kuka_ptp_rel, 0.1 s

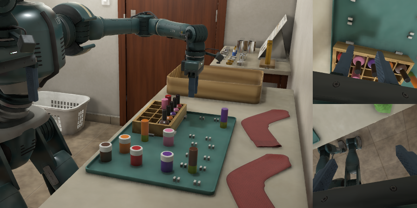R joints 118 76 -89 128 -67 107 -125, 310 -301 270, 0 0 -100, 0 -100 0, 110. L joints 84 72 -83 101 -91 91 39, 435 389 124, 0 -1 -100, 17 -99 1, 40. Torso joints 383. Base. Camera 886 -786 520, -43 84 -33, 89 46 2

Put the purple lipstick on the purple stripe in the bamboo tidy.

L: PTP_REL {A1 -0.06, A2 -3.58, A3 0.06, A4 -5.98, A5 -0.68, A6 0.05, A7 -2.16}
